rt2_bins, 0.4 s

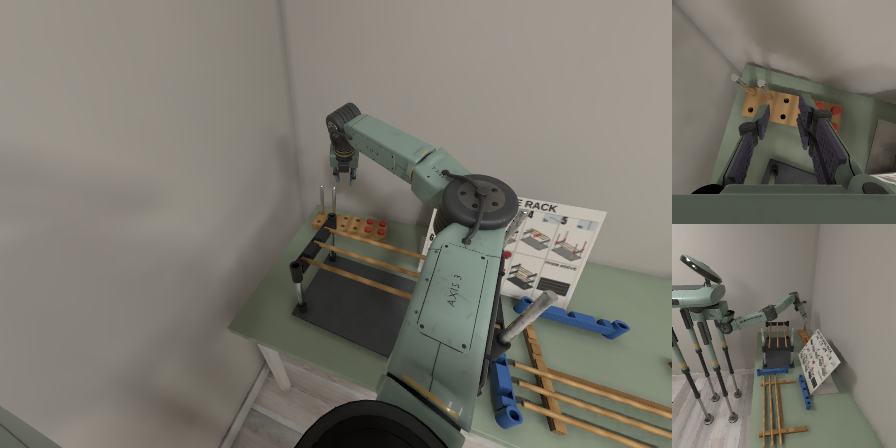R 902 242 251, 47 13 -87, 27 -96 0, 36. Base. Camera 236 29 624, 72 26 -64, 34 -94 0

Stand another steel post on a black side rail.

0 164 167 114 128 128 118 178 128 128 128
